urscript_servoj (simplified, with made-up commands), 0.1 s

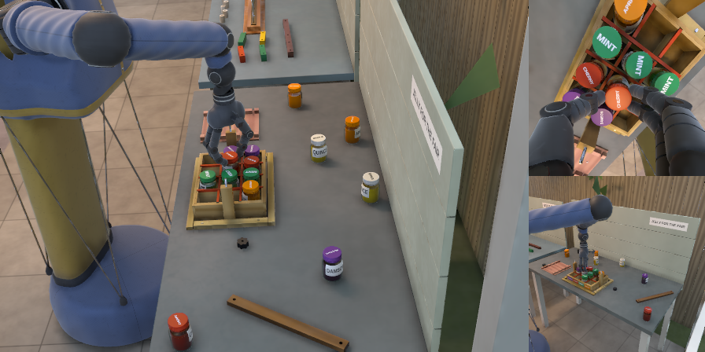R joints 110 40 -121 125 -67 2 -54, 613 -192 111, 0 0 -100, -71 -71 0, 36, tips 0 -29 176, 15 29 178, -15 29 178. Torso joints 694. Base. Camera 1214 -1734 1185, -25 78 -58, 96 27 -6
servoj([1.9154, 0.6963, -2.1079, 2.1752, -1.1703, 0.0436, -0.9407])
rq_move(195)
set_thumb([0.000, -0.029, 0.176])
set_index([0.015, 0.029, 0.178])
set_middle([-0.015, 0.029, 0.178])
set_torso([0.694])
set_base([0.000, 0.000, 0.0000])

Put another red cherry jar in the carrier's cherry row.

servoj([1.8890, 0.6956, -2.1144, 2.1692, -1.1598, 0.0144, -0.9470])
rq_move(220)
set_thumb([0.000, -0.016, 0.172])
set_index([0.015, 0.019, 0.175])
set_middle([-0.015, 0.019, 0.176])
